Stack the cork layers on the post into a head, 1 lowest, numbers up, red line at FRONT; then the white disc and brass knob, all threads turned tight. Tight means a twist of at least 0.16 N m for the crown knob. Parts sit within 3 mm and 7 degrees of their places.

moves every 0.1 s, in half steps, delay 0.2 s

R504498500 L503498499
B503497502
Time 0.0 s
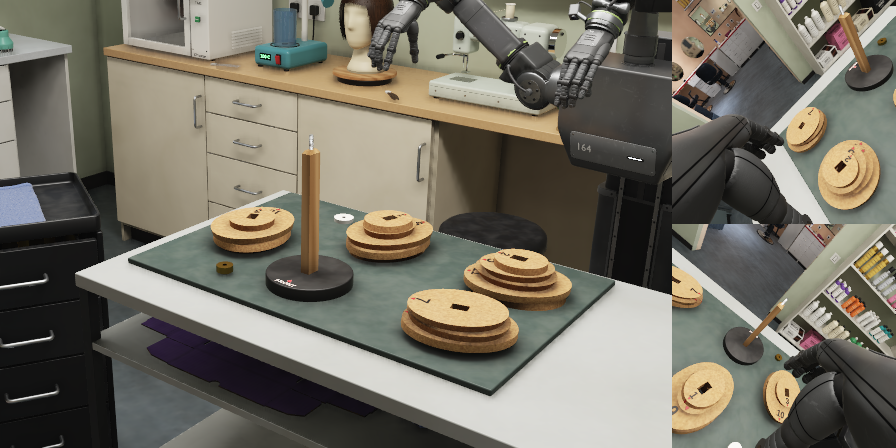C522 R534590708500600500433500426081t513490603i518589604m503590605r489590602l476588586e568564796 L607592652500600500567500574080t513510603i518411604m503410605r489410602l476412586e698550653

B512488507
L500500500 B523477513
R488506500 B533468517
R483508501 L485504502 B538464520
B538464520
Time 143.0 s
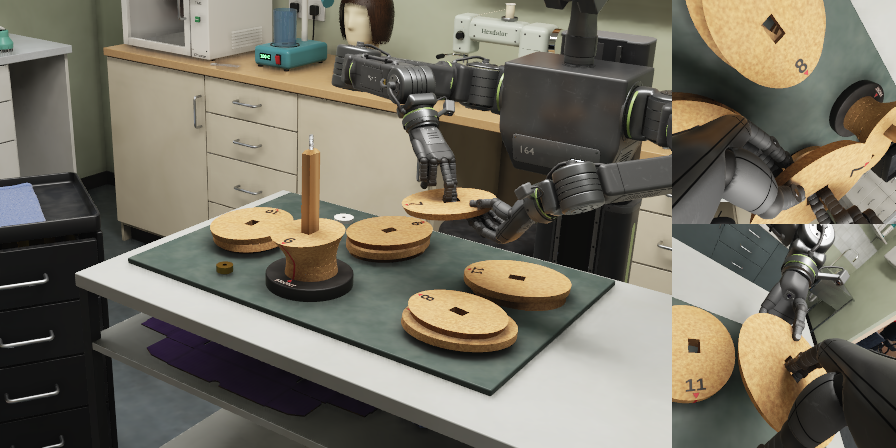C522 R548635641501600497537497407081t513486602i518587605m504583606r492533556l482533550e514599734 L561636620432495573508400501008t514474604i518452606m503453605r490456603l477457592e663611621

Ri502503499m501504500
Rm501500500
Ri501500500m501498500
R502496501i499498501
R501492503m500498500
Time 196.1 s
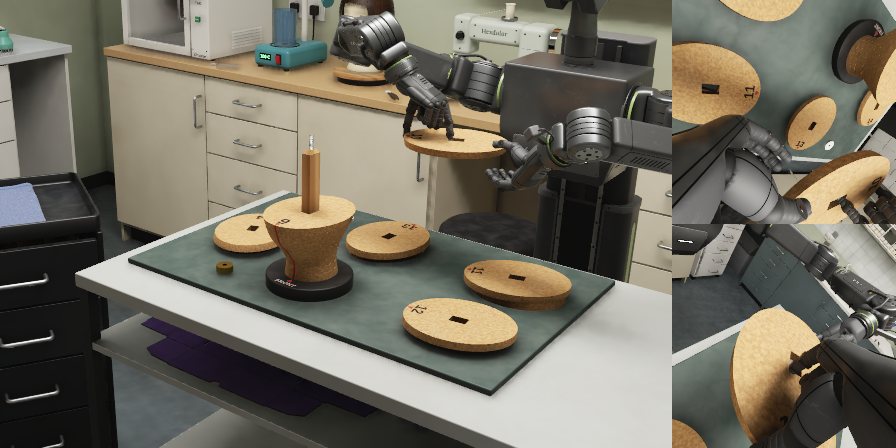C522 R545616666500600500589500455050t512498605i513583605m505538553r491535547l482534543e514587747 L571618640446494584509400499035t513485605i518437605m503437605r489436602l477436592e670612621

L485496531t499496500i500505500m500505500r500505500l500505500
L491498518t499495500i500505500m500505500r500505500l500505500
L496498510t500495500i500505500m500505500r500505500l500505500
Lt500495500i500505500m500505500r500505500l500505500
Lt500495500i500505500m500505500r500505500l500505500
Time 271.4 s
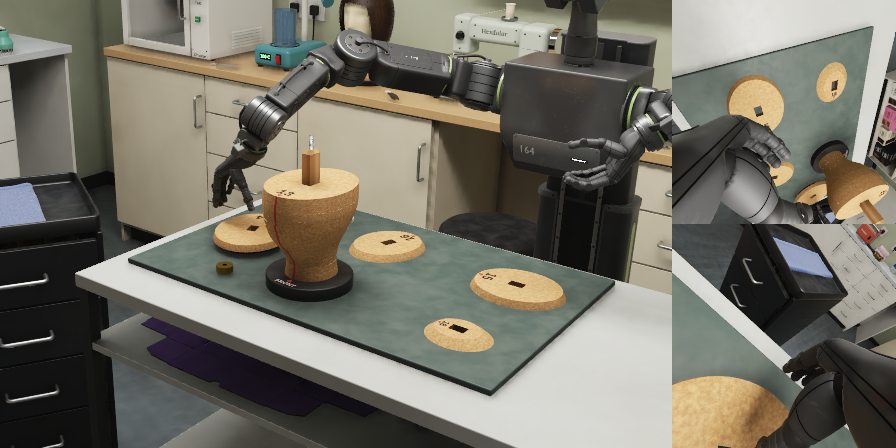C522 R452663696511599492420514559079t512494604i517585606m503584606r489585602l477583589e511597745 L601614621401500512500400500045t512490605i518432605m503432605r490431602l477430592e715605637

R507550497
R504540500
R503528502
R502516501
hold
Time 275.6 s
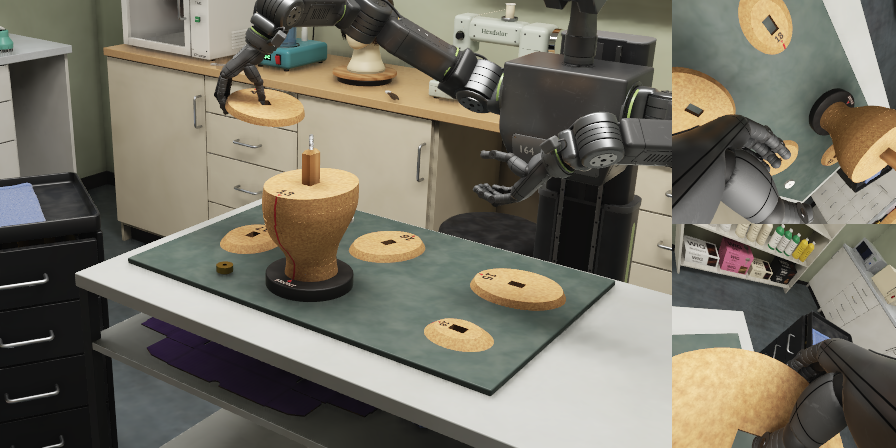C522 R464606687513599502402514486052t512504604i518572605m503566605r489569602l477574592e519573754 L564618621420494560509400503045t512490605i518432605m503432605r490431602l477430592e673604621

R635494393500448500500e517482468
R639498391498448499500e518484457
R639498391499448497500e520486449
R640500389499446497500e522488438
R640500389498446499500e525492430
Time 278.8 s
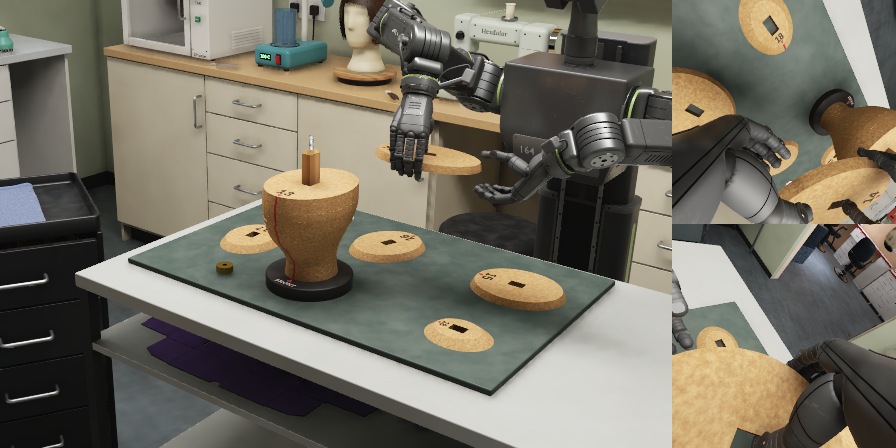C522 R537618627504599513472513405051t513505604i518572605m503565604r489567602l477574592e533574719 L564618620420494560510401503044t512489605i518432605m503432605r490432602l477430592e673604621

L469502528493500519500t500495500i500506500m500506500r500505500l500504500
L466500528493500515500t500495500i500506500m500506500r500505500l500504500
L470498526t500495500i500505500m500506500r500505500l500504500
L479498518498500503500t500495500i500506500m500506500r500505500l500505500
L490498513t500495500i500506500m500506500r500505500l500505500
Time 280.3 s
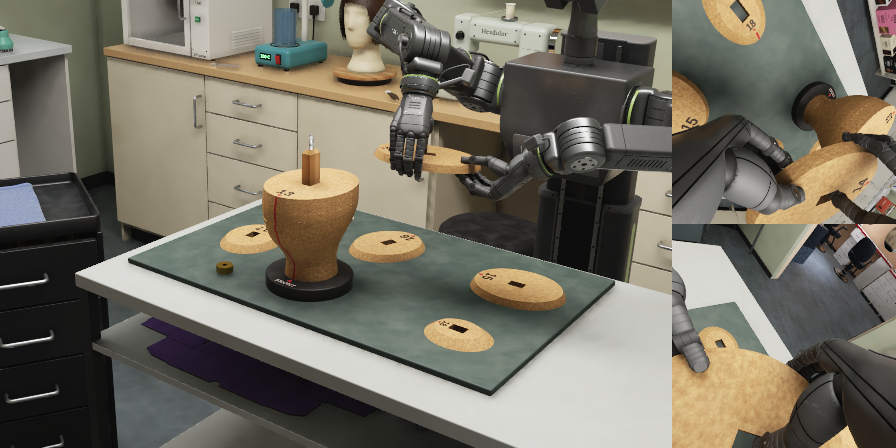C522 R537618627504599513472513405051t512505605i518572605m503565604r489567602l477574592e533574719 L557619626421488561520402508009t513474605i518452606m504452605r489454603l476455592e670606621

hold
Lt501485495r501503499
Lr501503499
Le494514499
Le492534497
Le492548497
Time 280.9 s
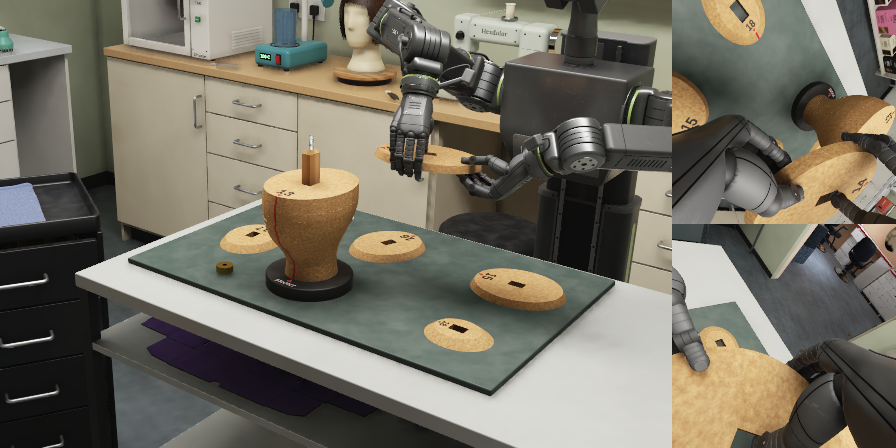C522 R537618627504599513472514405051t513504604i518572605m503565604r489567602l477574592e533574719 L557619626421488561521402508008t513473605i517452605m504452605r489454603l476456592e670607621

Re502504497 Le487556499
Rt501515499i499490499m500499500 Le486554500
hold
hold
hold
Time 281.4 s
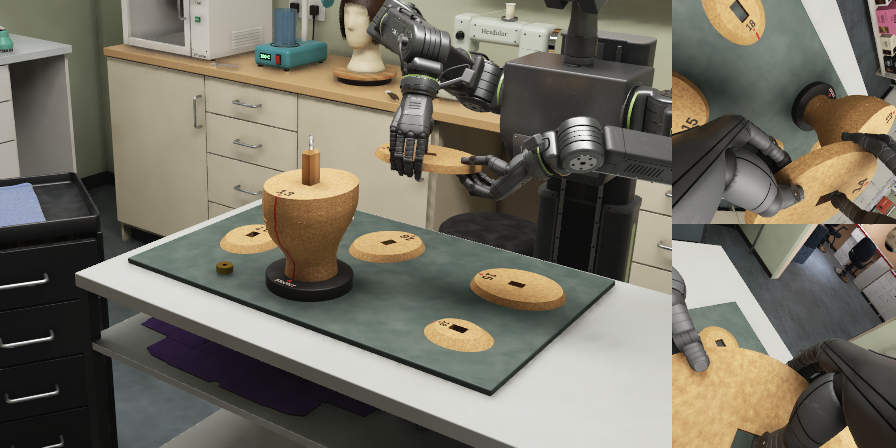C522 R537618627504599513472514405051t513504604i518571605m503565604r489567602l477574592e533574719 L557619626421489561520402508008t513473605i517452605m504452605r489454603l476456592e668616621

hold
Li500507498m500503499r501504498l501501499
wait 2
Rt500509500i500494500l500501500
R502496504t500501500i500499500m500499500r500499500l500501500
Rt500499500i500501500m500501500r500501500
R503496502t500499500i500501500m500502500r500502500l500501500
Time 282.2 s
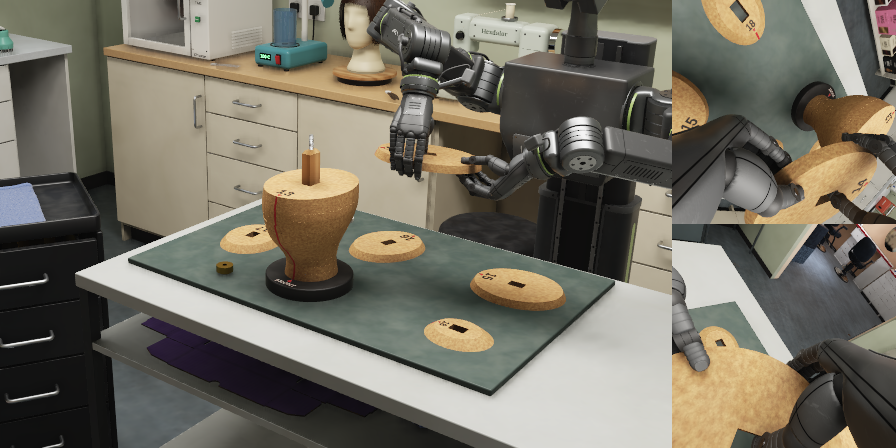C522 R537618627504599513472514405052t513504604i518571605m503565604r489567602l477575592e533574719 L557619626421488561521402508008t513473605i517452606m504452605r490454602l477456591e668617621

R506496501t500499500i500502500m500503500r500503500l500502499
R507492500t500498500i500502500m500503500r500504500l500503499 Lt500485495m500502499l499500500
R508484498t500494500i500507500m500511500r500509500l500507497
R508476498t501488499i500513500m500516501r500515500l500510495
R506464501i500508501m500517500r500514500
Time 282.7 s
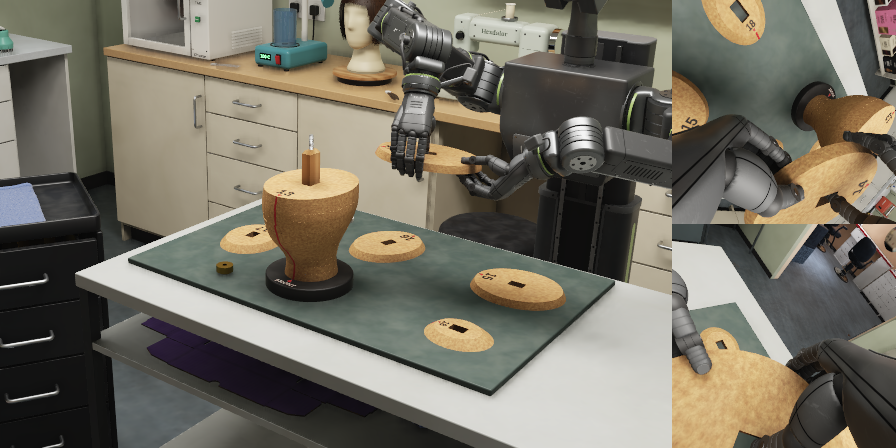C522 R538617627504599513472514405061t512500604i518576605m503570605r489572602l477578590e534574719 L557619626421488561521402508008t513473605i517452606m503452605r490454602l476456591e668617621

R500456507500502500500t500496500i500505500m500512500l499505498
R491454530497506501500t500502501m500504500r500503500
R481456557497510501500m500499500
R469462594494516501500e464468591
R461472627493520503500i500499500e456468623
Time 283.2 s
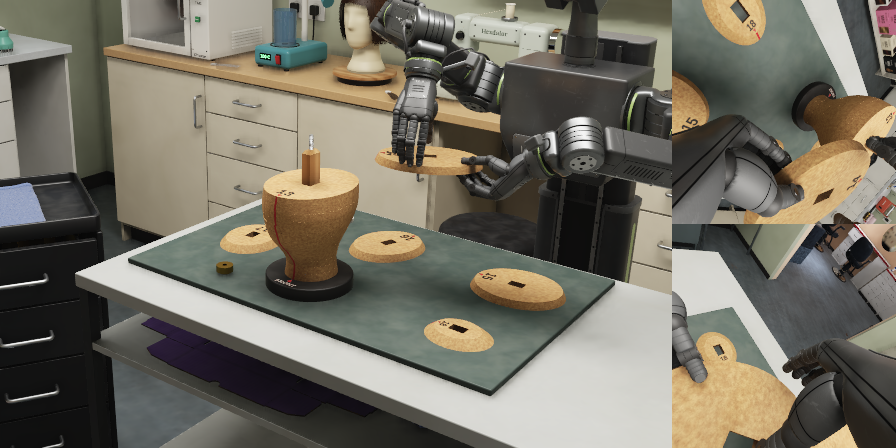C522 R538609630504599512469513406081t513493604i518585605m503587605r489586602l476585588e534571722 L557619626421489561520402508008t513473605i517451606m503452605r490455602l476456591e668617621

R454486648491524504500e451476646
R451500661491526504500e453492657 L497494505500498500500
R452518663491526504500e456512661 L485484512500490500500
R453534662493526503500e461530657 L469472523502478501500
R457544652493524503500e465546646 L446452542503462499500
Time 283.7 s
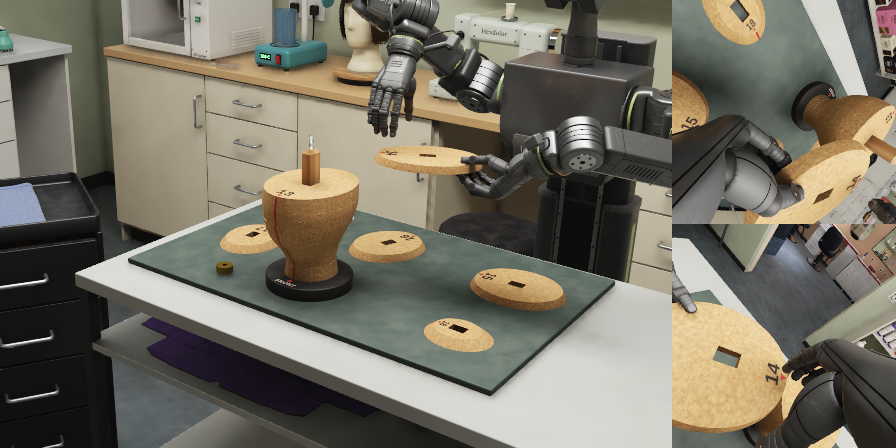C522 R527607660502600504453505412079t513493604i518584605m503585605r489586603l476585587e524567751 L555618627420489558520402508008t513473605i517451606m503452605r490455602l476456591e668616621

R462546639495522504500e473556630 L424434554504446498500e456422506
R470540611495518504500e482554604 L404420567504434500500
R479532583498514503500 L390414575506426501500
R487520551 L377426572505424503500
L368444564505422503500
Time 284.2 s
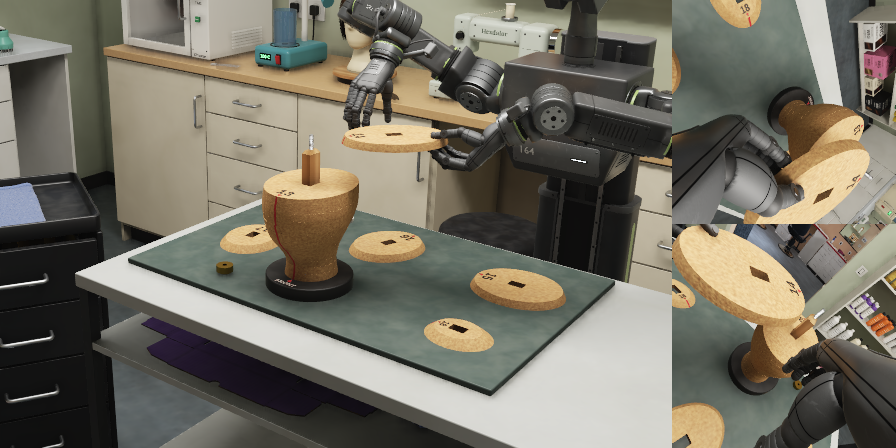C522 R520614682500600500442500419079t513493604i518584605m503585605r489586603l476585587e519576776 L540606635404489527515402512008t513473605i517451606m503452605r490455602l476456591e658600623

L368466549504426505500
L376484536504432505500
L404496525504448505500
L436500516502462504500i500508497m500501500l501500500
L466500509
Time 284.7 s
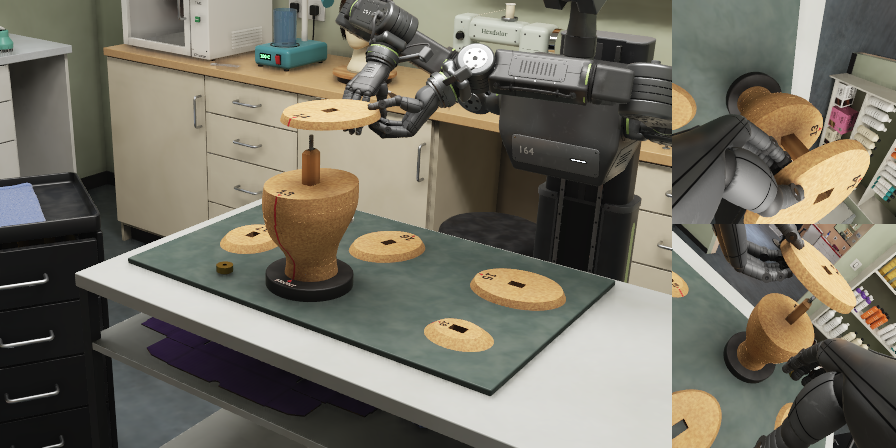C522 R519616685500600500440500420079t513493604i518584605m503585605r489586603l476585587e518578779 L514600643403488481509402515008t513473605i517451606m503452605r490455602l476456591e629586638

hold
hold
hold
hold
hold
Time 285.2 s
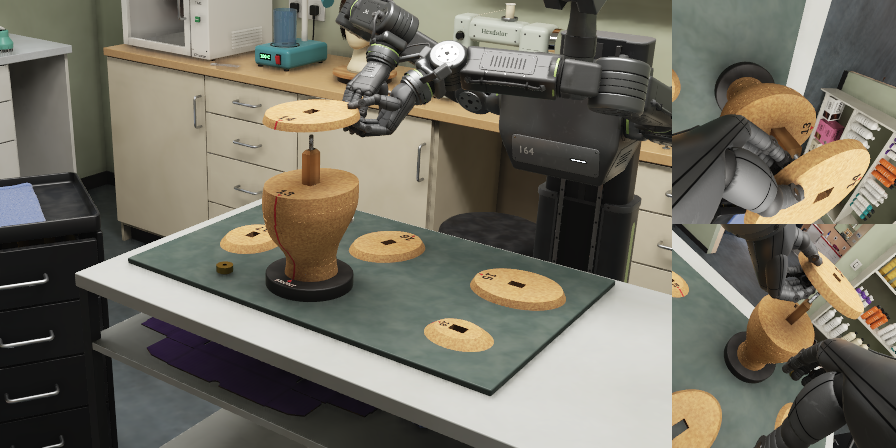C522 R519616685500600500440500420079t513493604i518584605m503585605r489586603l476585587e519578779 L509600643405487472508402515009t513473605i518451606m503452605r490455602l477456591e623586642

hold
hold
R506498499 L506498499
hold
R506498499
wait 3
L504502500
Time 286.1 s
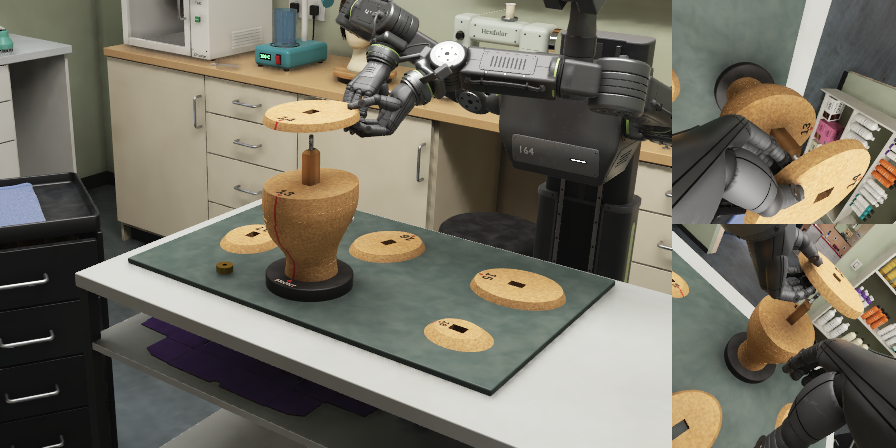C522 R519616685500600500440500420079t513493604i518584605m503585605r489586603l476585587e519578778 L509600643405487472508402515009t513473605i518451606m503452605r490455602l477456591e623586642

L504508500
L504522500499498502500
L504532500
L503544502
L503552502500498500500
L503550502
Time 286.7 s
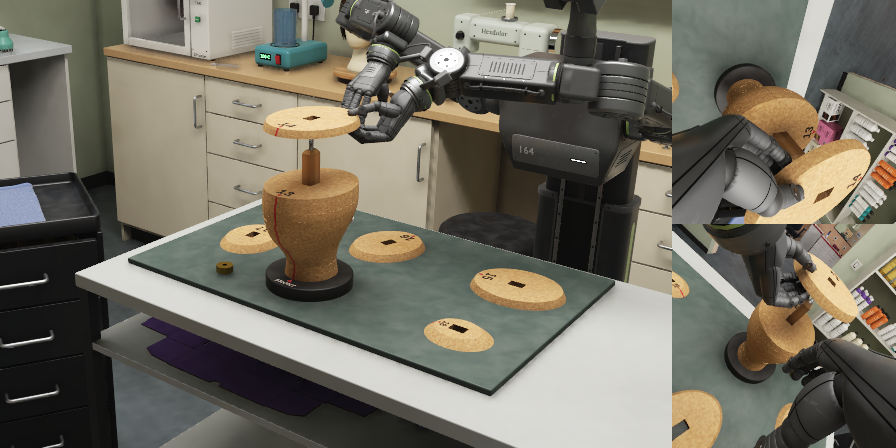C522 R520616685500600500440500420079t513493604i518584605m503585605r489586603l476585587e519578778 L509605643405487471509402516009t513473605i518451606m503452605r490455602l477456591e623588641

L503542502
L503532502
L504520500
L504510500499498502500
hold
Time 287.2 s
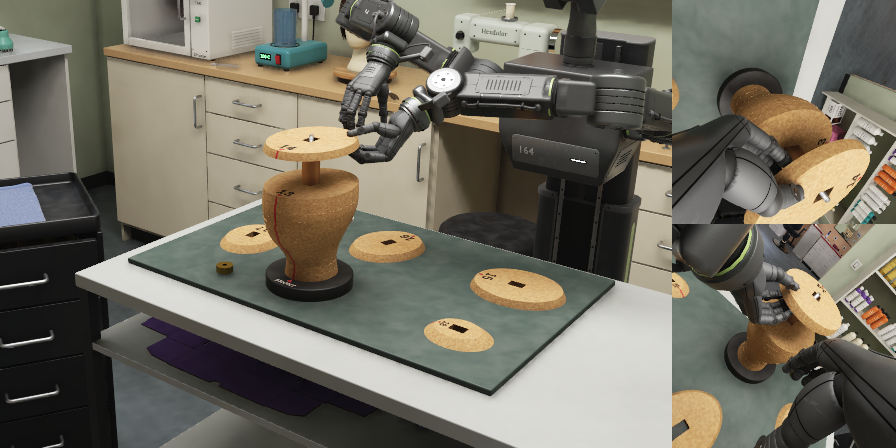C522 R519616685500600500440500420079t513493604i518584605m503585605r489586603l476585587e519578778 L509614643405487470508402516009t513473605i518451606m503452605r490455602l477456591e622592640

hold
hold
hold
R504496500t500496499i500505499m500505500r500504500l500503498 L503496499502500497500t499492498i500504499m500501500r500502499
L503496499504500490500t500499500i500501500m500501500r500501500
Rm500504500 L500494500506500483500t500501500i500499500m500499500r500499500l500499500
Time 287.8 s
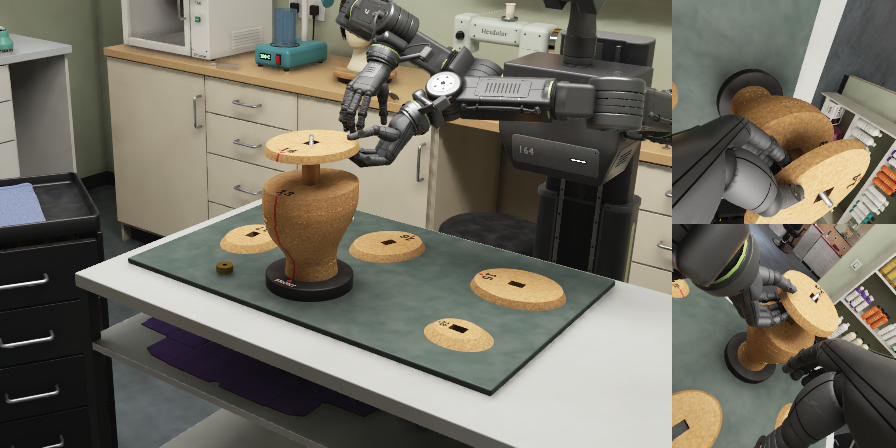C522 R519616685500600500440500420079t513493604i518584605m503585605r489586603l476585587e519578778 L509614643406487470509402516009t513473605i518451606m503452605r490455602l477456591e622593640

R503496502 L500494500511500474500t500501500i500498500m500498500r500498500l500498500
Rl501500500 L498494499515500465500t500501500i500498500m500497500r500497500l500497500
R504498500 L496494500517500458500t500502500i500497500m500496500r500496500l500496500
R513506491 L494498499519500455500t500507500i500491500m500490500r500489500l500491500
R527516484 L493502500520500453500t500512499i500487499m500487499r500485500l500485501
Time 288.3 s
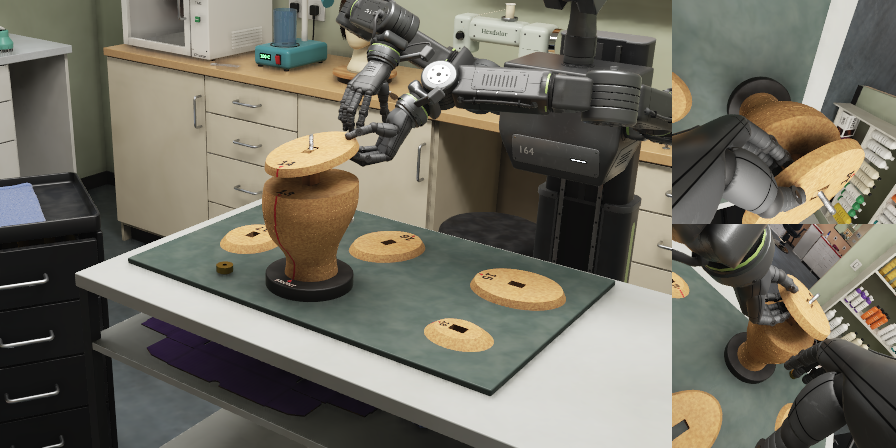C522 R520615685500600500440500420081t513490603i518589604m503590605r489590602l476588586e519578778 L509614643405504469493401510014t513476605i518449606m503450606r490453602l477453591e619590644

R550530465 L493508500519500458500t500513500i500485500m500486500r500482500l499481501
R574542450500498500500e505466435 L493512500516502463500t500508500m500490500l500487500
R596558433500496500500e512458406 L501514503514502471500t500504500i500495500l500491499
R614568420500494500500e519456380 L510514504510500480500
R625574413501494498500e527462359 L521512508505500489500
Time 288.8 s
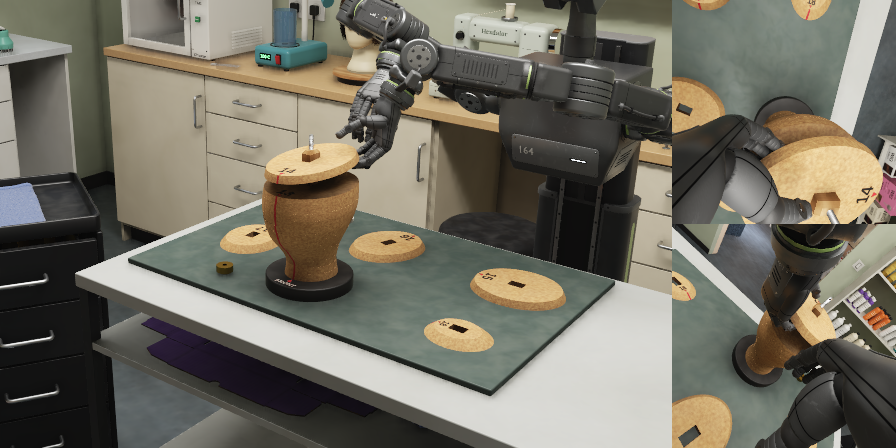C522 R529622678500600501441500419081t513489603i518589604m503590605r489590602l477588586e520573769 L507617643411537472462408497044t513489605i518432606m503433605r490432602l477433592e609591655

R631578412499494497500e537470346 L533508511l500499500
R632578410499494497500 L551502513
R632578410 L568496512499502502500
R632578410498494499500e564510337 L591488502499506506500e590460424
R632578410498494499500e573522345 L611484489500510512500e615458414
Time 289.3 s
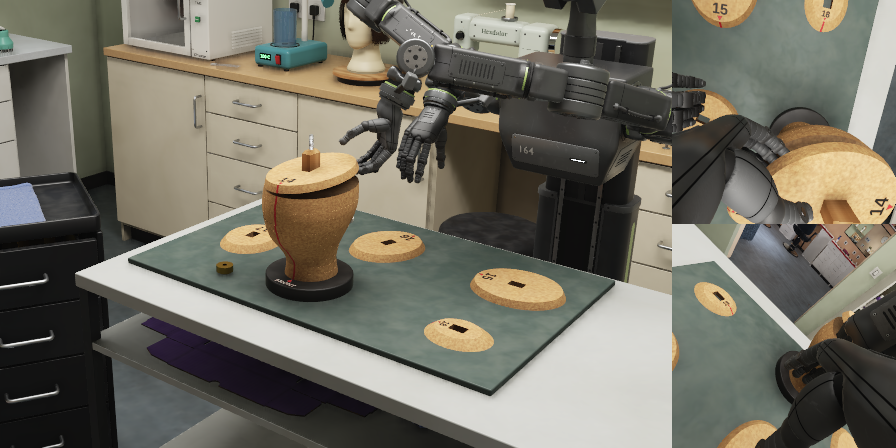C522 R551635662500600501444501417081t513489603i518589604m503590605r489590602l477588586e527567739 L512619644413542473458410495044t513489605i518432605m503432605r490432602l477430592e613589650

R622572418498494499500l499500500e564544361 L635476473499514516500
R609564427e551560381 L653470463500518519500
R584548444499496497500 L662468455501522522500
R559534462 L666468453500524523500
R534518479l501500500 L667476451500524523500
